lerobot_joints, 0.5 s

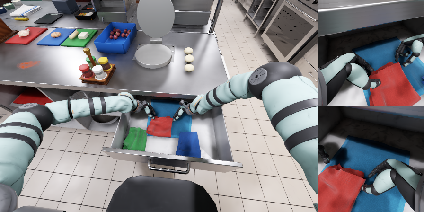R joints 99 21 -145 74 50 13 144, 511 -39 701, -42 58 -70, 85 -2 -52, 13, tips 13 21 104, 13 58 105, 5 37 62. L joints 59 49 -74 93 74 -40 87, 498 81 737, -30 -60 -74, -93 1 37, 15, tips 13 -20 104, 13 -59 106, 6 -37 63. Torso joints 214. Base. Head 6 46. Camera 156 9 1325, 57 7 -82, 10 -100 -2
{"right_j1.pos": 99.4, "right_j2.pos": 21.2, "right_j3.pos": -144.8, "right_j4.pos": 74.1, "right_j5.pos": 49.9, "right_j6.pos": 13.0, "right_j7.pos": 143.7, "right_grip.pos": 16, "right_thumb_x.pos": 13.0, "right_thumb_y.pos": 21.4, "right_thumb_z.pos": 104.5, "right_index_x.pos": 13.0, "right_index_y.pos": 57.8, "right_index_z.pos": 105.3, "right_middle_x.pos": 5.3, "right_middle_y.pos": 36.5, "right_middle_z.pos": 62.3, "left_j1.pos": 58.7, "left_j2.pos": 49.3, "left_j3.pos": -74.4, "left_j4.pos": 92.7, "left_j5.pos": 74.0, "left_j6.pos": -40.0, "left_j7.pos": 87.5, "left_grip.pos": 19, "left_thumb_x.pos": 12.7, "left_thumb_y.pos": -20.0, "left_thumb_z.pos": 104.5, "left_index_x.pos": 12.5, "left_index_y.pos": -59.2, "left_index_z.pos": 105.7, "left_middle_x.pos": 5.6, "left_middle_y.pos": -36.6, "left_middle_z.pos": 62.6, "t1.pos": 214.1, "forward.pos": 0.0, "left.pos": 0.0, "turn_left.pos": 0.0, "pan.pos": 5.6, "tilt.pos": 45.8}

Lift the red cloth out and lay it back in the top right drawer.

{"right_j1.pos": 99.8, "right_j2.pos": 20.7, "right_j3.pos": -143.7, "right_j4.pos": 75.7, "right_j5.pos": 50.9, "right_j6.pos": 10.9, "right_j7.pos": 144.1, "right_grip.pos": 16, "right_thumb_x.pos": 12.8, "right_thumb_y.pos": 21.3, "right_thumb_z.pos": 104.5, "right_index_x.pos": 12.8, "right_index_y.pos": 57.3, "right_index_z.pos": 105.4, "right_middle_x.pos": 5.2, "right_middle_y.pos": 36.9, "right_middle_z.pos": 61.7, "left_j1.pos": 58.7, "left_j2.pos": 49.3, "left_j3.pos": -74.4, "left_j4.pos": 92.7, "left_j5.pos": 74.0, "left_j6.pos": -40.0, "left_j7.pos": 87.5, "left_grip.pos": 18, "left_thumb_x.pos": 12.6, "left_thumb_y.pos": -20.5, "left_thumb_z.pos": 104.5, "left_index_x.pos": 12.4, "left_index_y.pos": -59.3, "left_index_z.pos": 105.7, "left_middle_x.pos": 5.6, "left_middle_y.pos": -36.6, "left_middle_z.pos": 62.8, "t1.pos": 214.1, "forward.pos": 0.1, "left.pos": 0.0, "turn_left.pos": 0.0, "pan.pos": 5.7, "tilt.pos": 45.8}
